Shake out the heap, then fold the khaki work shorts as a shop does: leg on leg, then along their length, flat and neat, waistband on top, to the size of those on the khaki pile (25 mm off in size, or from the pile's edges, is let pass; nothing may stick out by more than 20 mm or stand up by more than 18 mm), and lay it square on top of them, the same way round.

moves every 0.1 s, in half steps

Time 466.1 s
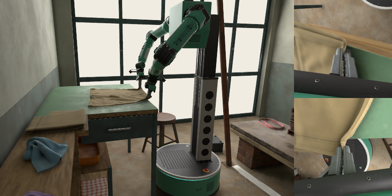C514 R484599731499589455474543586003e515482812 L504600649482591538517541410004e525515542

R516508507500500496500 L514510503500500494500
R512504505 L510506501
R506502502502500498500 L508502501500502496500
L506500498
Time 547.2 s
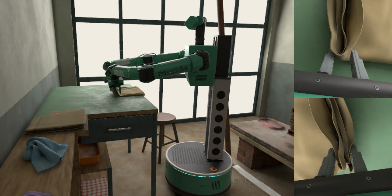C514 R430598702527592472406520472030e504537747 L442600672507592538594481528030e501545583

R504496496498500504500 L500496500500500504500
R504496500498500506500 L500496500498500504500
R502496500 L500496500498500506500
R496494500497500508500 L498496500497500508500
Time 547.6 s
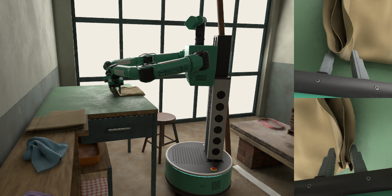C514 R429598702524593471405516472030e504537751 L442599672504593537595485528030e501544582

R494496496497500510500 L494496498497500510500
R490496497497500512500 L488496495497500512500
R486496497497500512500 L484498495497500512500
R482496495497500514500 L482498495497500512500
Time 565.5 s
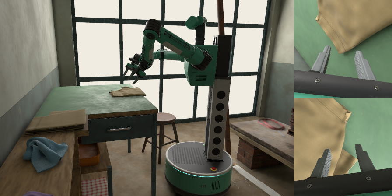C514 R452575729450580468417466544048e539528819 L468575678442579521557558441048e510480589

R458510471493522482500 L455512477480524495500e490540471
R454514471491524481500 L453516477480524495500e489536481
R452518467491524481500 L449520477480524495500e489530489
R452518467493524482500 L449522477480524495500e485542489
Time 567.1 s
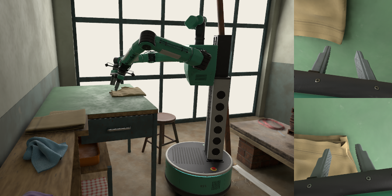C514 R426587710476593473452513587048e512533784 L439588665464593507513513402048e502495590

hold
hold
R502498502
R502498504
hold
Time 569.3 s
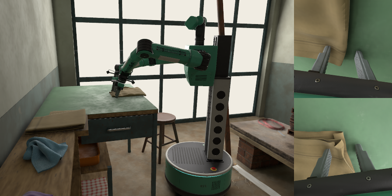C514 R428603711476593472451513586047e513540784 L439604668465593507514513402041e498508593

R504502494500500500485 L500502506500500500491
R507502492 L499502508
R504502494500500500492 L500502506500500500491
R505502492 L502502506
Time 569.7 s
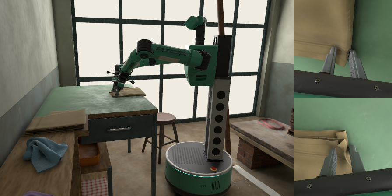C514 R429603709476593472451514586024e513540784 L438604670465593508514513402024e498508594

R504504494500502500490 L502504506500500500490
R507504492500500500490 L502504506500500500490
R504506494500500500493 L502504506500500500494
R504506494 L501504508
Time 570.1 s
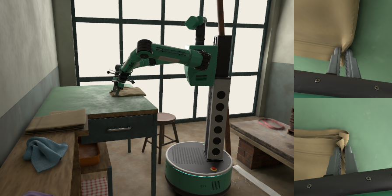C514 R429603708476593472452514586008e513540784 L438604671464593508514514402011e498508595

R504506494 L502506506498502500495
R504506494 L502506504498502500495
R504506494 L502506504500500500495
L502506502500500500495
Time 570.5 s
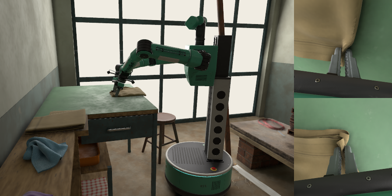C514 R430603707476593472452514587008e513540784 L438604672464593508513513402009e497508596

hold
L502504500
R502504498
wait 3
R504498498498500502500 L502498500502500502500
R504488498496498504500 L504488500502500504500
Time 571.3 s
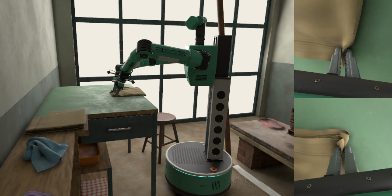C514 R430602707476593471452514586008e513540784 L438604672463593508513513402009e497508596

R506476498496498506500 L506474500502502506500
R508462501496498506495 L508460503501502508500
R512450503494500506500 L512450501503500508500
R512444503494498506500 L514446501503500508500e511468491
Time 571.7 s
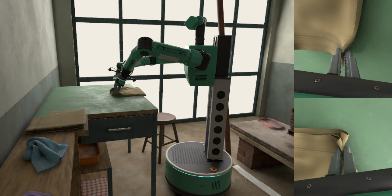C514 R431596708472591468450515585004e515538789 L439597673459591510511516402008e499504593

R512442505494498506500e509476521 L514442501501502508500
R514440505494498506500 L516440503501502508500
R520436505494500506500 L522436503501502508500
R528430506493498508500 L528432506499502510500
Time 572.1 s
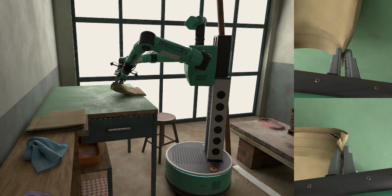C514 R434583709469588463449517584004e518533794 L443585673454588512509518402008e502495590

R535422510491498509500 L536424508499500512500
R543418513491498509500 L543418513501500514500
R549418513491498509500e533472544 L549420513501502514500e526446496
R551424511491498509500e533474542 L551426513499502512500e524452500
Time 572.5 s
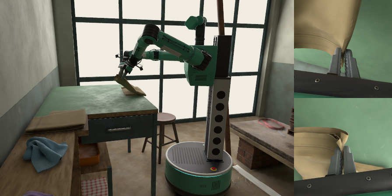C514 R442567711463583458446518583004e525528804 L451568676445583512506519402008e508485588

R551432511491498509500e535480540 L551432513499502510500e522458501
R553440514493498508500 L553440514499500510500
R555442516495498508500 L555444516499500510500
R559446516495498508500 L559448516499500510500
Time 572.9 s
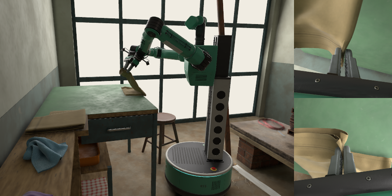C514 R453554715458578454444518581004e533524813 L462555679439578512504519402008e513475589

R559454514493498508500 L559456516499502510500
R557464514494498506500 L557464514499502508500
R557472514496500504500 L555472514500500506500e517472519
R555480514498500504500 L555480514500500504500e515474523
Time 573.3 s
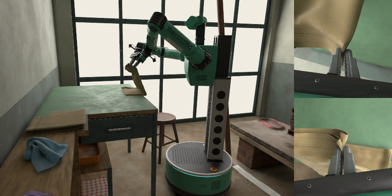C514 R465546718454574451443518580004e542523821 L474547682435575513502519402008e517469591

R555484514 L557484516500500504500
R553486514498498502500 L555486514
R549488511498500502500e535494522 L549492511500500502500
R546492509 L543494511500500502500
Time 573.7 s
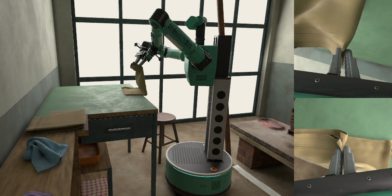C514 R476543721453573450443518580004e550522827 L485545686433573513502519402008e519464596

R542500509 L540500509
R538508508500498500500 L538508508
R536514506 L534516508
R532518506 L532520506
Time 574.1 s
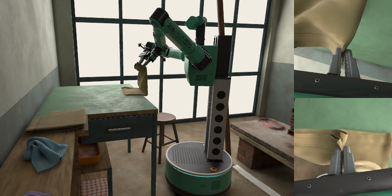C514 R484545724453572450442518580004e556523830 L493546688432573512502518402008e519463600

R526522504 L524522504e494500526
R516524501 L516524501
R498522496 L500522496
R482520493502500496500 L483520491500500496500
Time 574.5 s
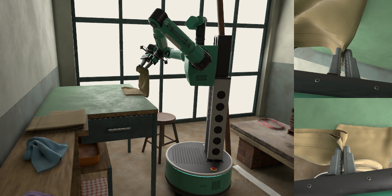C514 R487550724453572450442518580004e559525832 L496551689432573512502518402008e518463604

R471520488 L469520488
R463522486502500496500 L461522485502500496500
R461524487502500496500 L463524488502500494500
R463526488504500494500 L465526488500500494500
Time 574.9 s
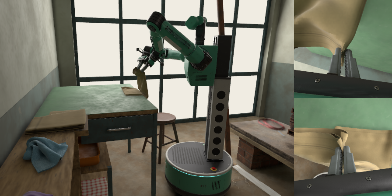C514 R479555722455575451443519580004e552526828 L488556687435575513503519402008e514469600

R465530488504500494500e464502476 L465530486500500494500
R465532488502500496500 L463532486502500494500
R463532486502500496500 L463532486502500494500
R463534486504500494500 L463534488500500494500
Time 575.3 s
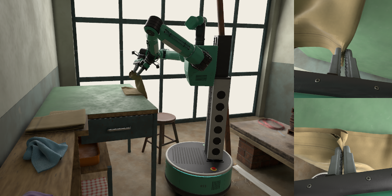C514 R471562720459578452444519580004e545528823 L480564684439578514503520402008e511475596

R463538488504500494500 L463538488501500492500e485528491
R465540488505500492500 L463540488503500492500
R465542488505500492500 L465540486503500492500
R463542488505502492500 L465542486503500492500
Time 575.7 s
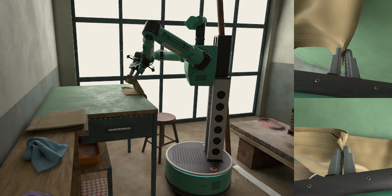C514 R463571717463581455445520581004e538531818 L471572682444581514504520402008e508481594

R465542490505502492500 L465544488503500490500
R469542490505500492500 L467542490503500490500
R469544488505500492500e468514466 L467542490501500492500
R469542488504500494500e468508466 L469544488501498492500
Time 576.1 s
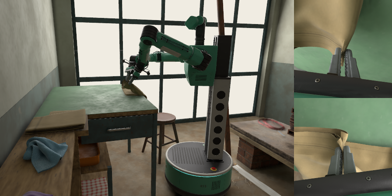C514 R455581715468585458446521582004e531534811 L464582680449585515506521402008e504489592

R469542490506500494500e468512464 L471544488501498490500e488530503
R472540492507502492500e470516464 L473540490501500490500
R478530493507502492500 L478528495501500492500
R488522495504500494500 L486522493501500492500
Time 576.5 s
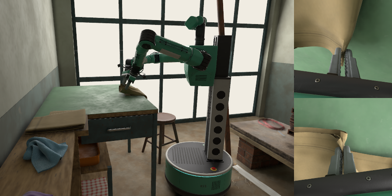C514 R449589713473588461448520583004e525536804 L457591678456588515508521402008e502494592

R494508498502500496500 L494508496
R500500500
L502498500
L502498500
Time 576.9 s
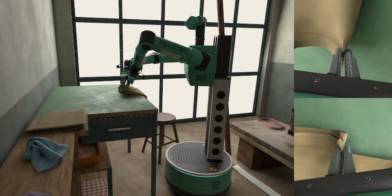C514 R448591713475589462448521583004e524536803 L456592677457589515508521403008e502496592

hold
hold
R500498498
R500498496
hold
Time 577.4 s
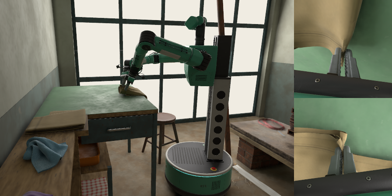C514 R448591712475589462448521583004e524536803 L456592677457589515508521403008e502496592

hold
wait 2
R500500500 L500500498502500500500
R496502500498500502500 L496502498502500502500
R492504497496498502500 L492506495502500504500
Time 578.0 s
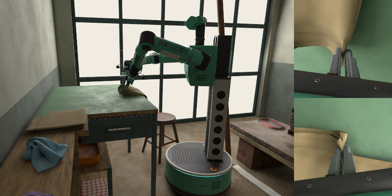C514 R447591712474588461448521583004e524537803 L456593677456589516508522403008e502496592

R490506497496498502500 L490508493504500504500
R488510497496498500500 L488510493504502504500
R486512497496500500500 L486510493
R486510497496500502500 L486510493502502502500
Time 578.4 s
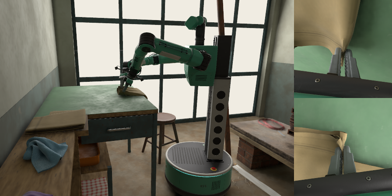C514 R444594712475587458447524582004e524539802 L453595676455587518506523403008e501499590

R488508497496498502500 L490510495504500502500e495528486
R490508497496498502500 L492510495504502504500e495536480
R492510495496498502500 L490510493504502504500e497534480
R492512495494498502500 L490510495504502504500e497530488
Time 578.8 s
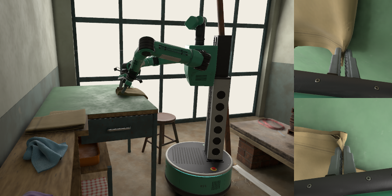C514 R441596711474586455446526580004e523542801 L450598675453586521505526404008e501504587

R490510497 L492508497504502504500e499518490
R492508497496498500500 L492508497504502504500
R494508496496498500500 L494508498504502502500
R496506498494498500500 L496506498504502502500
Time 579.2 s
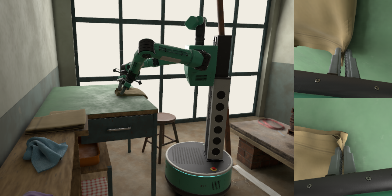C514 R439599711475584452445528578004e523544799 L448600675452584524503529404008e501507585

R498502498494498502500 L498504498504502504500
hold
L502498500502500500500
hold
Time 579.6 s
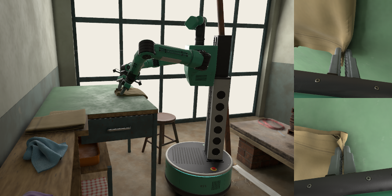C514 R439599711475583450444530577004e523545800 L448600675451583526501530405008e501509584

L500498498
hold
R500502498500500498500 L500502498
R498506498502500496500 L500504500500500498500
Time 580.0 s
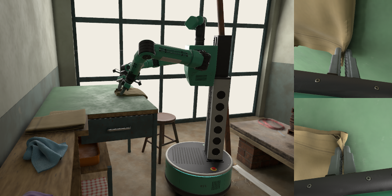C514 R439599711476583450444530577004e523546799 L448601674451583526502530405008e501509583

R496508496502500494500 L498508500500500496500
R496508498502500494517 L498508498500500496514
L500504498500500496500
R500500502504500498500 L502498496498500496500
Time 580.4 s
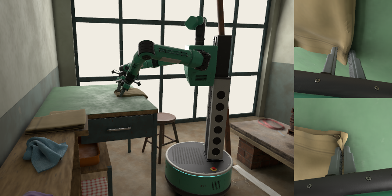C514 R438601711479585452445531578004e522546797 L447602674454585526503530405022e501509584

R500498504 L504496496498498496500
R500496504504502500500 L504498494498498496500
R500496506504502498500 L504498494
R500496506504502498500 L505496492496500498500
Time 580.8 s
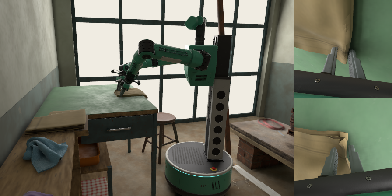C514 R438601712480587455446529579021e521545796 L448602673456586524504529404022e501509584

R499498508504502498500 L505498490496498496500
R499498508506502498500 L505498490496498494500
R497498510506502498500 L505500490496498494500
R497498510506502498500 L505498488496498496500
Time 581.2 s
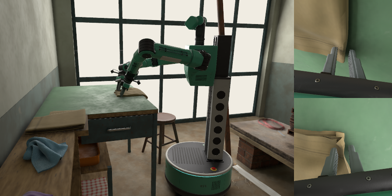C514 R437601714480589458448527581021e520544796 L448602671459589521507526404022e501507584

R499500512506502498500 L505500486496498496500
R499498512506500498500 L505498486496498494500
R499498514506500498500 L507498486496498494500
R499498514506502498500 L507498486
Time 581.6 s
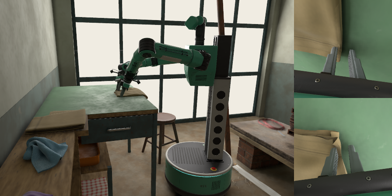C514 R436601716481591462449524583022e520542795 L449602668462591518509523403022e501506584

R499496514504502498500e496492496 L507496486498500498500
R499490514e496490498 L509492487
R499486514 L511486489
R501482516 L511482489
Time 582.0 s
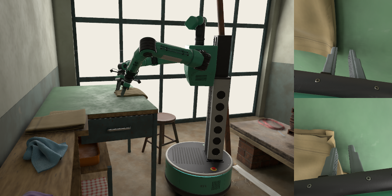C514 R436599719482591463450523583021e520540796 L451601666463591518509523403022e503505581

R503478514 L511478487
R507476514500500500509 L513476487500500500508e509484491
R511470515500500502500 L515470491500500502500
R513462515498500504500 L519464491500498504500
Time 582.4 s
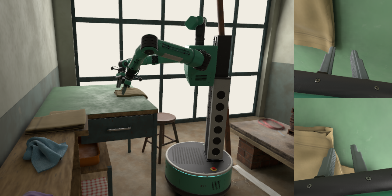C514 R437594723481591463449523583030e522538799 L453595663462591518509523403030e505501578

R519456517498500504500 L526458494500500504500
R525452518498500504500 L530452494498500504500
R527450518498500504500 L532450496498500506500
R525452516498500504500 L530452498
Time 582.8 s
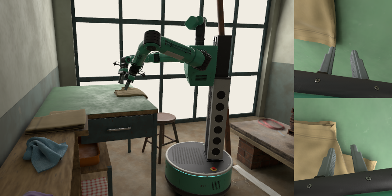C514 R442584727478590462449523583030e526535806 L459585662458589517508522403030e509496575

R519462511498500504500e515482519 L524462500500500504500
R512474507498500504500 L516476499500500504500
R506488502 L508488501
hold
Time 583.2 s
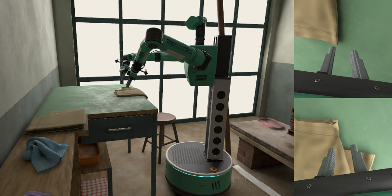C514 R444580728476589461448522583030e529532809 L462581662457589517508522403030e511493573

R502498500
hold
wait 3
L504500500
hold
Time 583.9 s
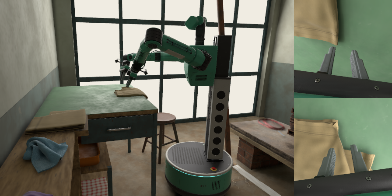C514 R444580728476589461448522583030e529532809 L462581662457589517508522403030e511492573

hold
hold
R502498500505488510540 L502496502508486501540e498502502
R502498500509476519540 L502496504518474501540
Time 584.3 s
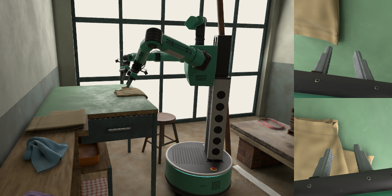C514 R444580728474589462443518580053e530532810 L462581663456588517514526404053e511493573

R504496500511472523540 L501496508522468501540
R504494502511470523526 L503496512524468500526
R508494503511470523500 L503494516524468500500
R508494505511472523500 L503494516522468499500
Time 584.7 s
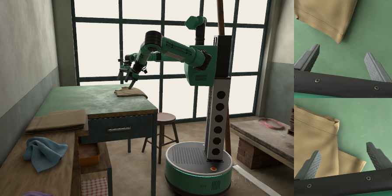C514 R444579729467587462425501566090e532533812 L462580666451585521536541416090e510496571

R510494503511472523500 L505494520522468501500
R512494505511472523500 L507492522522468501500e487518513
R514492505511472523500 L508494525522468499500e487514515
R516492505511470523500 L510492527522468499500
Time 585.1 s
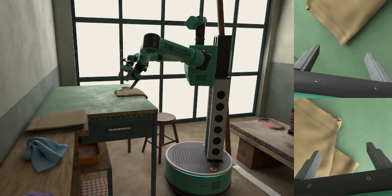C514 R446578730461584461414483549090e535533815 L463579671446581522553553435090e508500573

R516492505511470523500 L510492527522468501500
R518492507511472523500 L510492529524468502500
R520492507511472523500 L512492529524468502500
R520494507511472523500e519498515 L514494527522468499500
